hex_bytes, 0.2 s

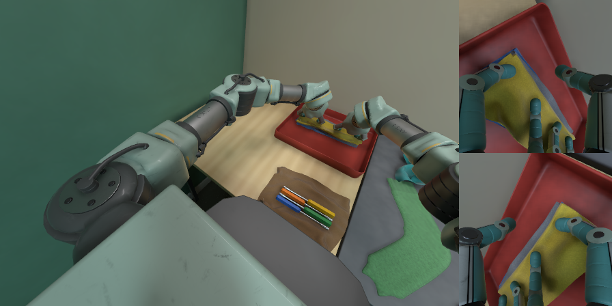R 521 441 502, 45 71 54, -45 70 -55, 62, tips 0 -39 147, 34 20 147, -34 20 147. L 395 439 599, 45 71 54, 45 -70 55, 61, tips 0 39 147, 34 -19 147, -33 -19 146. Base. Camera 482, 0 77 64, 100 0 0

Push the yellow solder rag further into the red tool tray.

8027D582D8008008008FB8008008008008008008008008007F982282F800800800903800800800800800800800800800800800800
